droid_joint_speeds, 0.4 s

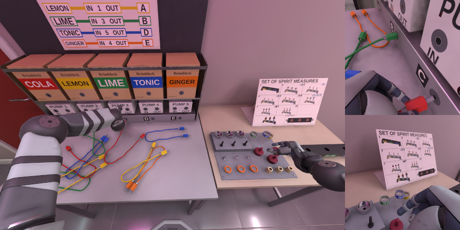R joints 136 112 66 138 73 30 -3, 408 -411 187, 52 37 -77, 57 -82 0, 16, tips 12 19 104, 13 60 106, 5 37 62, -8 34 56. L joints 102 29 44 75 48 19 72, 655 311 42, 67 -25 -70, 3 -93 37, 6, tips 13 -25 104, 13 -51 105, 6 -38 52, -8 -37 46. Torso joints 813. Base. Head 0 45. Camera 135 -1 648, 71 0 -71, 0 -100 0

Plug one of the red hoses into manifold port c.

[0.00, 0.00, 0.00, 0.00, 0.00, 0.00, 0.00, 0.80, 0.000, 0.000, 0.000, 0.000, 0.000, 0.000, 0.000, 0.000, 0.000, 0.000, 0.000, 0.000, -0.04, -0.05, 0.01, -0.11, -0.01, -0.03, 0.00, 1.00, 0.000, 0.000, 0.000, 0.000, 0.000, 0.000, 0.000, 0.000, 0.000, 0.000, 0.000, 0.000, 0.000, 0.000, 0.000, 0.000, 0.00, 0.00]
